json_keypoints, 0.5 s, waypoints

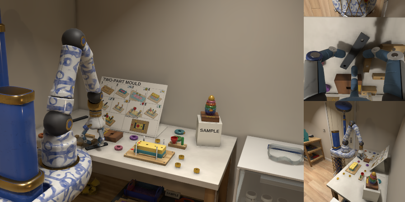R 362 16 17, -1 -1 -100, 48 88 -1, 46, tips 0 -31 132, 27 15 132, -27 16 133. Base. Camera -926 -797 708, 89 36 -29, 39 -92 4
{"arm": {"points": [362.6, 17.5, 137.2, 346.1, -13.1, 17.7, 377.9, 44.9, 16.7], "thumb": [0.0, -31.4, 132.5], "index": [26.8, 15.2, 132.5], "middle": [-26.8, 15.6, 132.5]}, "base": [0.0, 0.0, 0.000]}

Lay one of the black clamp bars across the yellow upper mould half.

{"arm": {"points": [362.7, 17.6, 119.1, 346.2, -13.1, -0.5, 378.3, 45.3, -1.4], "thumb": [0.0, -31.4, 133.2], "index": [27.1, 15.3, 132.6], "middle": [-27.0, 15.9, 132.7]}, "base": [0.0, -0.2, 0.000]}
